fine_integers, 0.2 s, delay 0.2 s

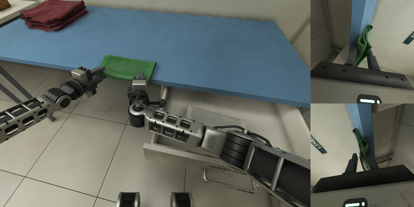R 562 61 819, 98 4 -17, -17 4 -98, 30. L 602 232 820, 87 -47 -17, 17 -4 98, 30. Base. Head 0 52. Camera 115 0 1221, 62 0 -79, 0 -100 0
56217,6067,81874,-13196,13254,-10662,2967,60184,23221,82008,15296,9575,7517,3013,0,0,0,14,9062

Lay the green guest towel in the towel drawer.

56357,5953,81408,-13192,13258,-10664,974,60201,23132,81427,15303,9587,7513,1032,-1,-5,1,13,9062
